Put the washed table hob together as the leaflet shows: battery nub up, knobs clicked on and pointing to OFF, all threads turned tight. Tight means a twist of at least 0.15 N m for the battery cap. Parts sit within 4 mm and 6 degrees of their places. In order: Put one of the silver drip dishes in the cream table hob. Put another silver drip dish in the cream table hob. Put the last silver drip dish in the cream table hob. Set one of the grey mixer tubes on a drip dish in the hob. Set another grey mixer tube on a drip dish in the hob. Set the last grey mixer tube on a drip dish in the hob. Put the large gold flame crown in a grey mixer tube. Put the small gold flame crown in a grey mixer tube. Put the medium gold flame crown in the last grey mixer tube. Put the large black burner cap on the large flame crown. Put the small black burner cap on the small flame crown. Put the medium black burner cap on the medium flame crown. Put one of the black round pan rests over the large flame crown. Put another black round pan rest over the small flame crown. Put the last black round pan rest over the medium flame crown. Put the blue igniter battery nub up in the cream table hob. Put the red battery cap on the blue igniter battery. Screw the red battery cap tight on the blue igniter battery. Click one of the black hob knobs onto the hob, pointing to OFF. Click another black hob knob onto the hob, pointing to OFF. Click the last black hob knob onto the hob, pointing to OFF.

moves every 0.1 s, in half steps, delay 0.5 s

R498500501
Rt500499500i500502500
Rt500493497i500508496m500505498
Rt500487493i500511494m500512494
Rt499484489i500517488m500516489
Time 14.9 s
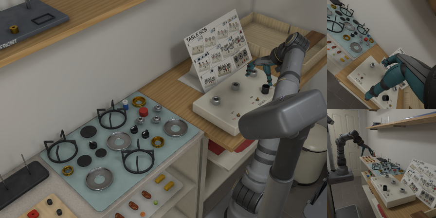C541 R586705523500600500426500568080t513490603i518589604m503590605e579678438

Rt500486489i500516489m500515489
Rt500491492i500511491m500510491
Ri500506494
Ri500502497
hold
B501501498
B502503494
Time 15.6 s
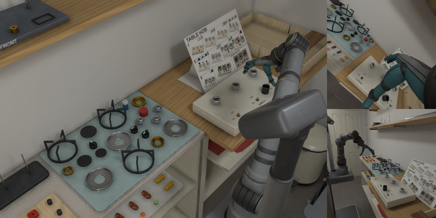C541 R586705523500600500426500568080t512472592i518606594m503607594e579678438

B503503493
hold
hold
hold
hold
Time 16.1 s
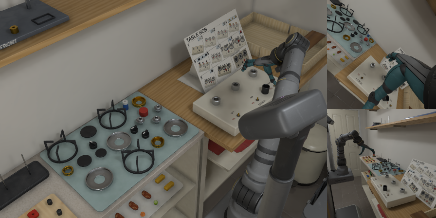C541 R586705523500600500426500568080t512469589i518610590m503610591e579678438

hold
R498496501
R498486501e500486500
R498468501e500468500
R498450501e501454502
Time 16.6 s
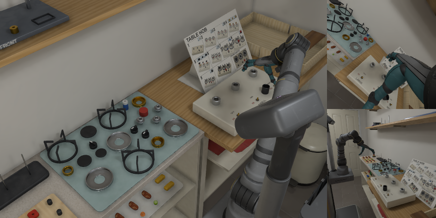C541 R586705523500600500427500569080t512469589i518610590m503610591e578678438

R498442501e502450504
R498442501e502450504
R499448503e500450500
R499462503e498450496
hold
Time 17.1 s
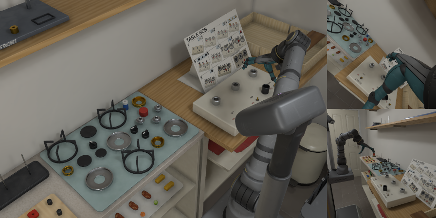C541 R586702523500600500427500569080t512469589i518610590m503610591e578676438

hold
hold
hold
hold
hold
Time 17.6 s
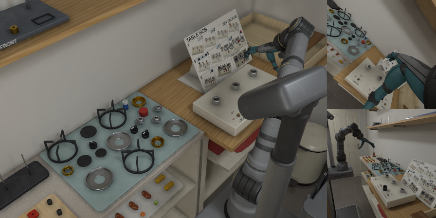C541 R586690523500600500427500569080t512469589i518610590m503610591e578665438

R496502502
R488508511
R472520523499500503500
R450534539501500506500
R428550552502500508500e483506524
R406566562500500509500e475506531
R385580565499502507500e468508534
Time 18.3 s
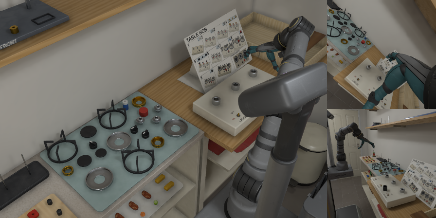C541 R586691524500600500427500569080t512469589i518610590m503610591e578663438

R370592562499502507500e462508535
R356602553498504505500e455510534
R346610542498504505500e447512534
R344612528498506501500e440512528
R347612513499506498500e435512522
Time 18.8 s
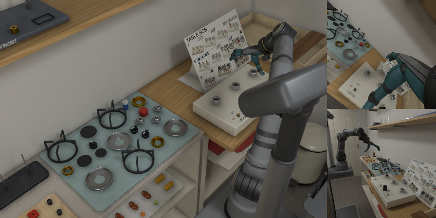C541 R569703535495600500427497569080t512469589i518610590m503610591e575665444

R356608499500508496500e434510516
R371602489502508495500e435510509
R389590480504506494500e438510502
R409576477503506492500e445508497
R428560478505504493500e453506495
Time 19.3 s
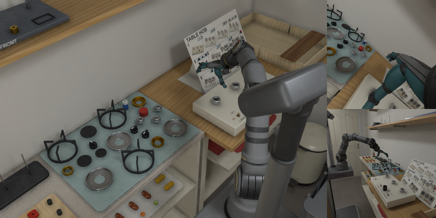C541 R540724543492600498429496571080t512469589i518610590m503610591e566667450

R448544482504504494500
R467528488
R483514493
R495506498502500499500
hold
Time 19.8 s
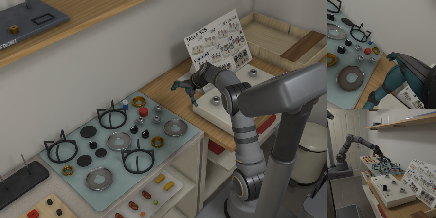C541 R513746540497600499433499574080t512469589i518610590m503610591e550669452

R500498500
hold
R500500500t500501501i500499501m500499501
R498522496m500500501
R496552493t500506504i500496503m500498501
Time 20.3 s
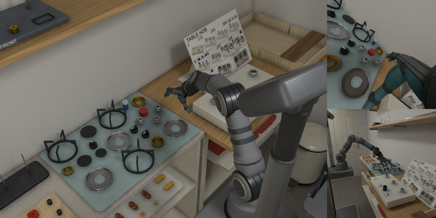C541 R508750538499600501434499575080t512469589i518610590m503610591e547670452

R494586488t500502502i500498502m500497502
R494608488t500505503i500497502m500498501
R495614491t500498498i500501500m500501500
R498608496498500501500t501500500i500499501m500500501
R499588498t500505503i500495503m500497501
R500564500t500499500i500499500m501500500
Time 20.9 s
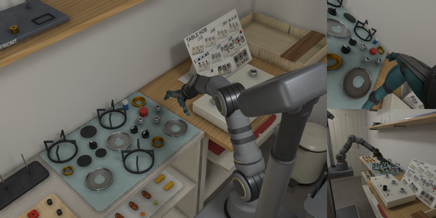C541 R508757537499600501434499575080t512472592i518607592m503608592e547671454

R500538500t500498499i500501499m500500501
hold
hold
R500500500
hold
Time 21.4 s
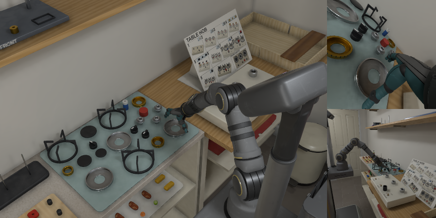C541 R507779536499600500434499575080t513475594i518604594m503607593e550680465

Rm500498501
Rt500504503i500496503m500494504
hold
Rt500504503i500497503m500495504
Ri500497503m500495504
Rt500502501i500496503m500495503
Rt500502502i500494504m500494504
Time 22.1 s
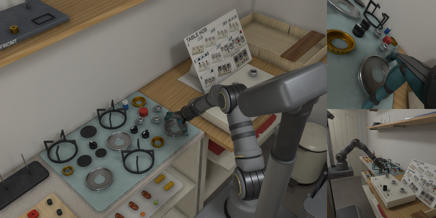C541 R507782536499600500434499575080t513472592i518606593m503607594e551681466

Rt500502502i500494504m500494503
Rt500500501i500495503m500499500
Ri500498501m500498500
Rt500505502i500496501m500497500
Rt500510504i500494502m500495501
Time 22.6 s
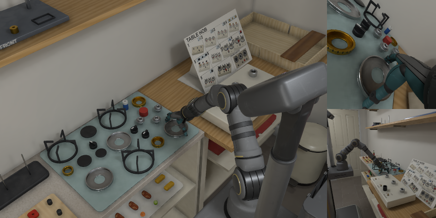C541 R507781536499600500434499575080t513477595i518601597m503599600e551681466

hold
R498494501t499510504i500490504m500492503
R498482501
R498456501
R500428500
R503400501500502500500
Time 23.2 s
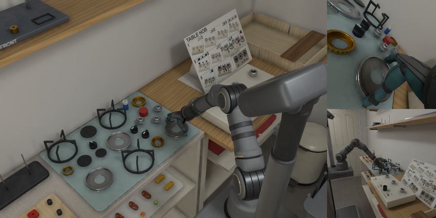C541 R507781535499600500434499575080t513480598i518597599m503596602e551681466

R505384502500504500500
R527386513500512500500
R557404527499522498500
R587436543499528498500e502488481
R605468552500532500500
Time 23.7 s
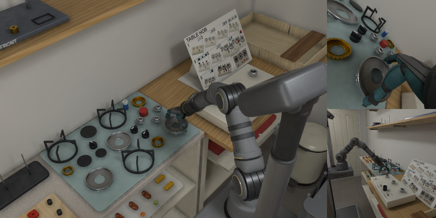C541 R507773536499600500434499575080t513480598i518597600m503596603e549678463

R614490556500532500500
R617498557500532500500
R617500557500530500500
R613500555500530500500
R601500547500526500500
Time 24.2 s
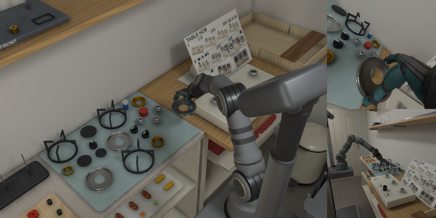C541 R520752542499600500446499584080t513480598i518597600m503596603e548670452

R581500540501522497500
R553500525502514499500
R526500511
R508500503500502500500
Rt499508503
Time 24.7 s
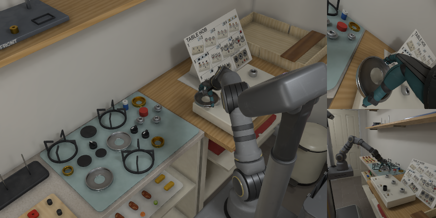C541 R543752553499600500466499594080t513480598i518597600m503596603e551673457

hold
hold
R501510511
R505526522501500502500
R505534527
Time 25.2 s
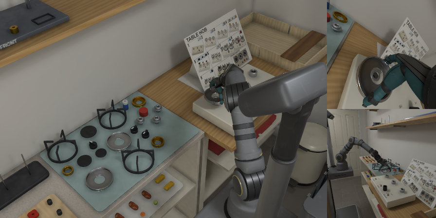C541 R552752557499600500474499596080t513480598i518597600m503596603e553675461

R505534522
R504526516
R505518513
R504514512
R503512510
R503512510
